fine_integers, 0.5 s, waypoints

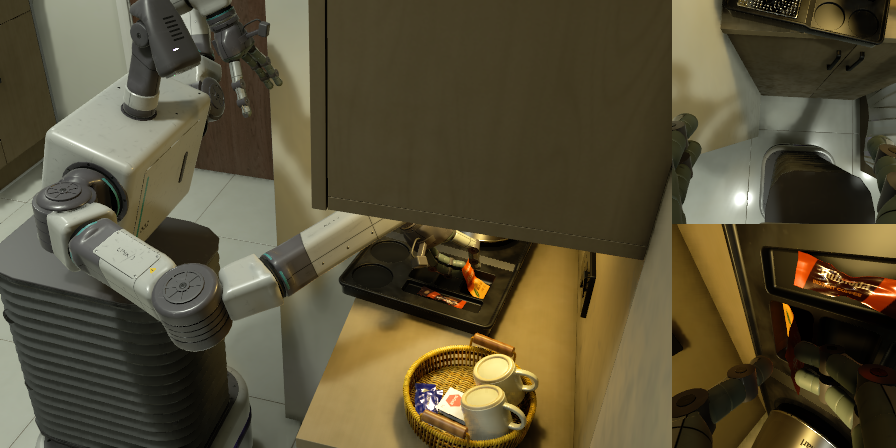R 790 -47 947, 63 26 -73, -77 15 -62, 16, tips 0 -17 145, 12 16 146, -12 16 146. L 330 124 1155, 42 0 -91, 0 -100 0, 126, tips 0 75 145, 12 -74 147, -12 -74 147. Camera 860 -1149 1751, -23 80 -55, 96 28 0
78957,-4707,94661,-16577,17555,-3427,1617,0,-1733,14539,1152,1582,14632,-1152,1607,14642,32963,12413,115493,-30672,19,-6776,12610,0,7514,14544,1152,-7408,14653,-1151,-7408,14653

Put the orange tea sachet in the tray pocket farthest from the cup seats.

74413,-5104,98793,-16578,17556,-3426,4386,0,-3129,14556,1152,3051,14649,-1151,3082,14641,32954,12434,115494,-30663,22,-6771,12610,0,7515,14544,1151,-7409,14653,-1152,-7409,14653
